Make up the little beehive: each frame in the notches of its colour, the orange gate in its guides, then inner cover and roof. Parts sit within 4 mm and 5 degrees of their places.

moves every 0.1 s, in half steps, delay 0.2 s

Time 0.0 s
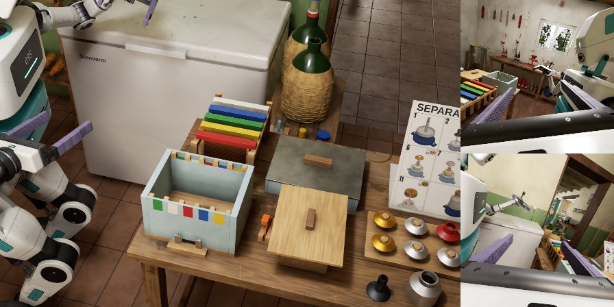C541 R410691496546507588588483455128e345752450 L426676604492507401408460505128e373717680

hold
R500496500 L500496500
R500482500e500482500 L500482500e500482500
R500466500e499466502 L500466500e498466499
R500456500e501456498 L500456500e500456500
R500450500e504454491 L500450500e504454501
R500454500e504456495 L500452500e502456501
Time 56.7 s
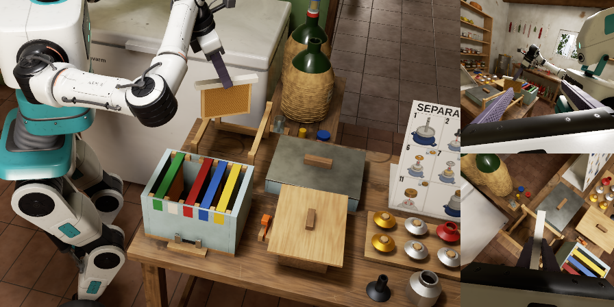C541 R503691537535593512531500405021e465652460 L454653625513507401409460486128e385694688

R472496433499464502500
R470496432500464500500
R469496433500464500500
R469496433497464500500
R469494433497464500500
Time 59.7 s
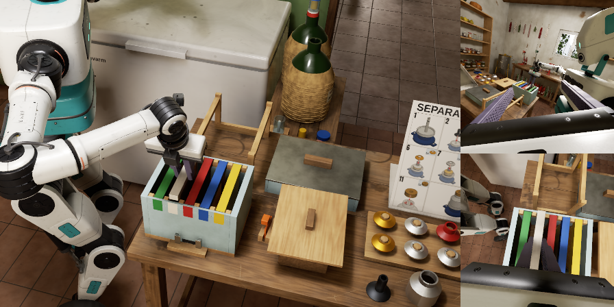C541 R480723484509593535597500475021e410663421 L454653625513507401409460486128e385694688

R500510500498500499505
hold
hold
hold
R500500500
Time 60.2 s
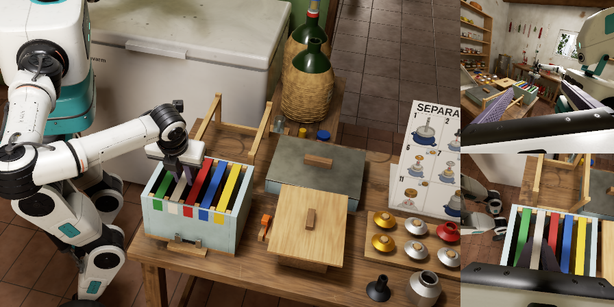C541 R480727484509593534597500475027e409663421 L454653625513507401409460486128e385694688

hold
hold
R500488500
R502474501
R508460499
R517452497
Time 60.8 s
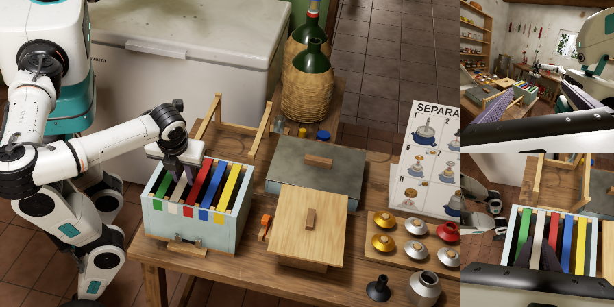C541 R479727484509594534597500475026e409663421 L454653625513507401409460486128e385694688

R524462498502504501500
R528480495502512501500
R528492495499522502500
R526496494498530503503
R526498494496534505500
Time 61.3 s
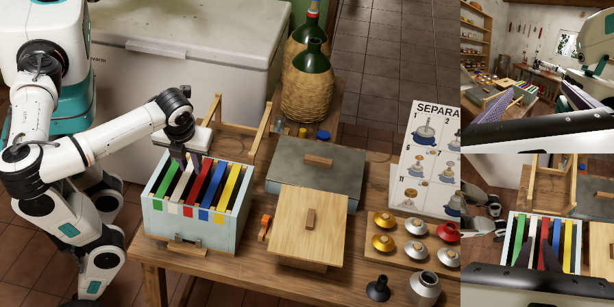C541 R484716483510593535596500471026e413663422 L454653625513507401409460486128e385694688

R527498493496536505500
R529500494498538503500
R532500493498538503500
R535500493498536503500
R536502491498536503500
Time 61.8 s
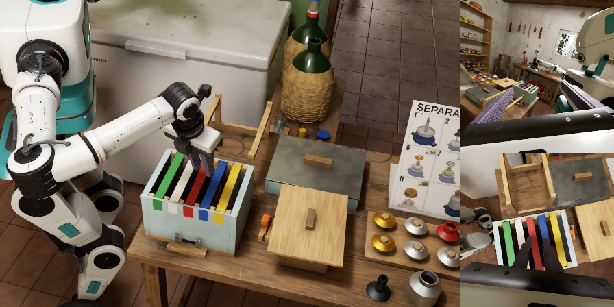C541 R492716482517595528581503441029e418664423 L454653625513507401409460486128e385694688

R536504491498536503500
R539504491498538503504e532496511 Le500500500
R539504491498538503500
R539502491498536503500
R537504493496536505500
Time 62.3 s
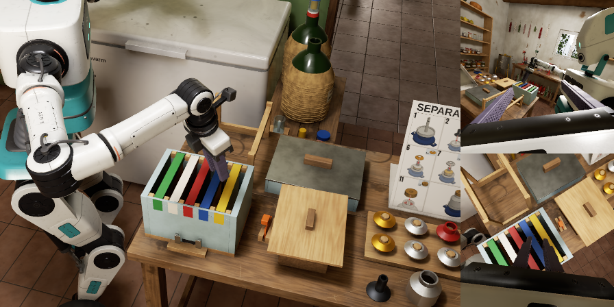C541 R502717479521596519555504417029e426665425 L454653625513507401409460486128e385694688

R537504493496536505500
R536504491498538503500
R534504490498538503503
R533504492498536503500
R530506492498536503500
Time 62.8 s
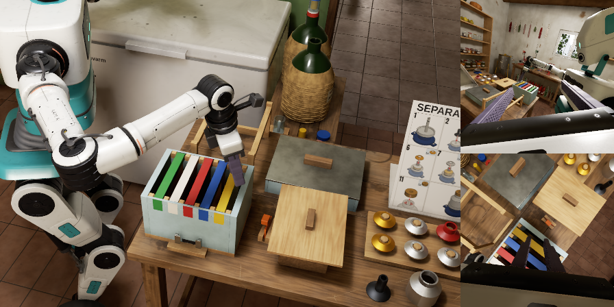C541 R513718477521597509522504403033e436665430 L454653625513507401409460486128e385694688

R529506491498536503500
R526506494498536503500
R524508495498536503500
R522508494498534503500
R522512494498524503500
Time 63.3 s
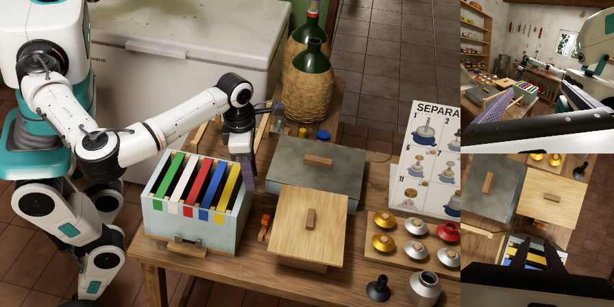C541 R520719475519598500490502401036e445665436 L454653625513507401409460486128e385694688

R524518495499516502500
R524538495
R522558496
R513572499
R503574500498500499500
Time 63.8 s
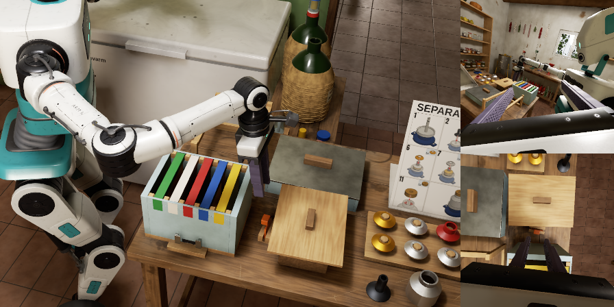C541 R527723473516599495466500406036e451667441 L454653625513507401409460486128e385694688

R500558500e500508500
R500536500e498502499
R500512500e498504499
hold
R500500500
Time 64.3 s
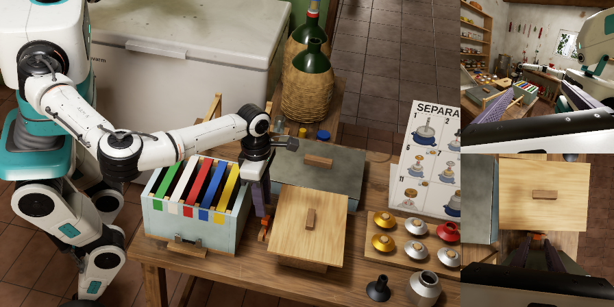C541 R529741473516599494466499406036e452671442 L454653625513507401409460486128e386694688

hold
R500502500
R500510500
R500520500500502500500
R502534501
R502544501500502500500
